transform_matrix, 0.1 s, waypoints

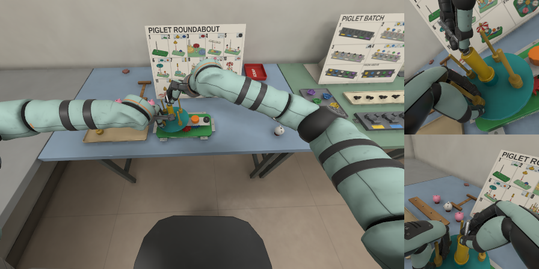R 545 126 152, -18 55 -82, 94 33 1, 0, tips 13 32 104, 20 43 105, 5 44 105. L 510 163 73, 4 -13 -99, -97 -26 0, 12, tips 12 -25 104, 20 -49 105, 5 -50 104. Base. Head 1 46. Camera 170 2 518, 54 1 -84, 2 -100 0
right matrix: -0.277 0.944 -0.179 0.545 0.769 0.330 0.548 0.126 0.577 0.014 -0.817 0.152; gripper: 0.000; thumb: 0.013 0.032 0.104; index: 0.020 0.043 0.105; middle: 0.005 0.044 0.105
left matrix: 0.257 -0.966 0.036 0.510 -0.957 -0.259 -0.130 0.163 0.135 -0.001 -0.991 0.073; gripper: 0.012; thumb: 0.012 -0.025 0.104; index: 0.020 -0.049 0.105; middle: 0.005 -0.050 0.104
base: 0.000 0.000 0.000
head: 0.017 0.803

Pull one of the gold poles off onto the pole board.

right matrix: -0.275 0.941 -0.198 0.543 0.773 0.339 0.537 0.127 0.572 -0.005 -0.820 0.146; thumb: 0.013 0.038 0.102; index: 0.019 0.040 0.104; middle: 0.005 0.040 0.104
left matrix: 0.256 -0.966 0.040 0.510 -0.956 -0.259 -0.141 0.163 0.147 -0.002 -0.989 0.073; gripper: 0.001; thumb: 0.015 -0.042 0.099; index: 0.018 -0.038 0.101; middle: 0.004 -0.043 0.101
base: 0.000 0.001 0.000
head: 0.021 0.794
